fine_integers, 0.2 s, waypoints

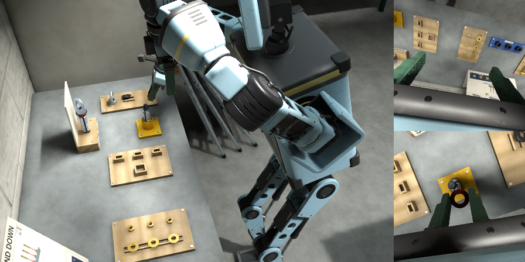R 429 -297 159, 41 -7 -91, -16 -99 0, 30. L 415 122 515, 0 -1 -100, 0 100 -1, 110. Base. Camera 522 1000 1109, -15 -73 -66, -97 22 -3
42900,-29667,15947,30240,-2496,6610,2990,41486,12168,51474,47,31412,-91,11000,0,0,0

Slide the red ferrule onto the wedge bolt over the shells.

42498,-28008,15867,30301,-2144,6628,43,41482,12137,51468,47,31412,-96,11000,1,-14,-1
